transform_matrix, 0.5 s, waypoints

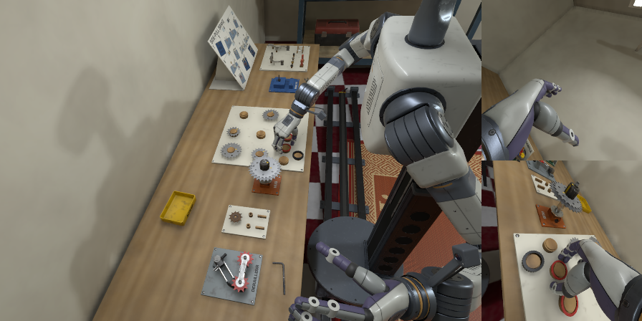R 364 -140 19, 2 1 -100, 69 73 2, 51, tips 15 14 124, 23 80 126, 6 80 125, -10 40 66, -21 39 60. L 257 538 448, 95 -30 14, -24 -91 -35, 96, tips 15 12 123, 21 -106 124, 4 -106 125, -13 -107 122, -28 -104 102. Base. Camera 287 715 890, 21 -64 -74, -97 -21 -9
right matrix: -0.726 0.687 0.016 0.364 0.688 0.726 0.015 -0.140 -0.002 0.022 -1.000 0.019; gripper: 0.051; thumb: 0.015 0.014 0.124; index: 0.023 0.080 0.126; middle: 0.006 0.080 0.125; ring: -0.010 0.040 0.066; little: -0.021 0.039 0.060
left matrix: -0.226 -0.236 0.945 0.257 -0.294 -0.908 -0.297 0.538 0.929 -0.345 0.136 0.448; gripper: 0.096; thumb: 0.015 0.012 0.123; index: 0.021 -0.106 0.124; middle: 0.004 -0.106 0.125; ring: -0.013 -0.107 0.122; little: -0.028 -0.104 0.102
base: 0.000 0.000 0.000

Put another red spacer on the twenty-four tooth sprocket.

right gripper: 0.025; thumb: 0.015 0.022 0.125; index: 0.023 0.069 0.126; middle: 0.006 0.070 0.125; little: -0.022 0.039 0.060
